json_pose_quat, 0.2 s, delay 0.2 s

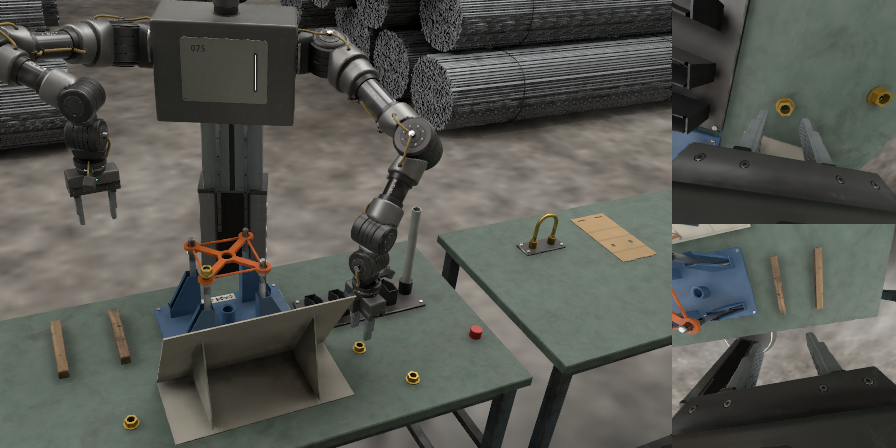R 429 -272 327, 0 0 -100, 42 -91 0, 60. L 509 357 67, 0 0 -100, 87 49 0, 44. Base. Camera 1850 148 1230, -84 8 -54, 5 100 7
{"right": {"position": [0.429, -0.272, 0.327], "rotation": [0.001, -0.977, -0.213, 0.000], "gripper": 0.060}, "left": {"position": [0.509, 0.357, 0.067], "rotation": [0.000, 0.503, 0.864, -0.002], "gripper": 0.044}, "base": [0.000, 0.000, 0.000]}

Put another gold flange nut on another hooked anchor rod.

{"left": {"position": [0.510, 0.356, 0.048], "rotation": [0.000, 0.555, 0.832, 0.000]}}
